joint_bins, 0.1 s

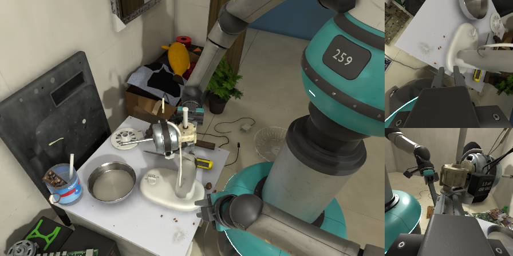R joints -7 54 -53 62 2 74 22, 222 -214 209, 45 89 -6, 89 -45 0, 15. L joints 12 24 -68 91 33 -41 50, 238 -75 106, 12 -56 -82, -13 -83 54, 20. Torso joints 13. Camera 431 223 752, -32 -64 -70, -92 40 6

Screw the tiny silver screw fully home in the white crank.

128 128 128 128 128 128 128 48 128 128 128 128 128 128 128 63 128
